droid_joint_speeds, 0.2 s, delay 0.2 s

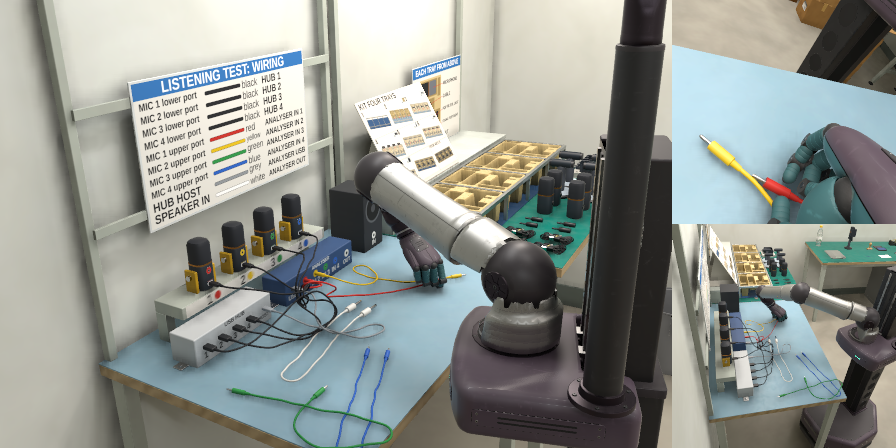R joints 38 75 -48 60 -153 -89 -26, 263 -484 -3, -8 -17 -98, -68 73 -7, 5, tips 18 32 106, 18 62 108, 6 43 74, -10 40 66, -21 39 60. Torso joints 625. Base. Camera 62 1009 729, 26 -90 -35, -96 -27 -4

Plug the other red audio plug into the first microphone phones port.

[0.00, 0.00, 0.00, 0.00, 0.00, 0.00, 0.00, 1.00, 0.005, -0.018, 0.001, 0.006, -0.018, 0.001, 0.000, 0.000, 0.000, 0.000, 0.000, 0.000, 0.000, 0.000, 0.000, 0.000, 0.000, 0.000, 0.00]
